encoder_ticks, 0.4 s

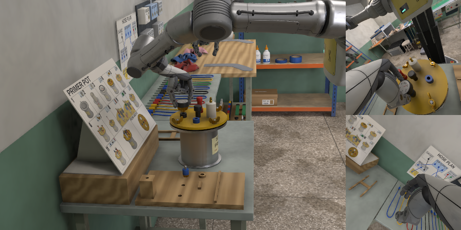R joints 71 95 -71 114 -105 52 -136, 563 -372 302, 0 0 -100, 100 1 0, 44, tips 14 20 134, 26 81 135, 7 81 136, -11 44 71. L joints 94 34 -116 63 -20 75 61, 610 40 218, -4 -1 -100, 76 65 -4, 22, tips 14 -25 134, 16 -77 135, 7 -49 67, -11 -47 60. Torso joints 810. Base. Camera 365 1463 687, 18 -92 -34, -98 -17 -6
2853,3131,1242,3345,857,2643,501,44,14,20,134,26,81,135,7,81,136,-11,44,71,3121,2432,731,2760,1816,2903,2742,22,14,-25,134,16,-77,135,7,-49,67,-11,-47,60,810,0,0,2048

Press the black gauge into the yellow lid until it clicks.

2853,3131,1242,3345,857,2643,501,45,14,21,134,26,81,135,7,81,136,-11,44,71,3113,2427,730,2754,1813,2898,2738,6,14,-60,122,22,-41,122,7,-48,68,-11,-47,60,810,0,0,2048
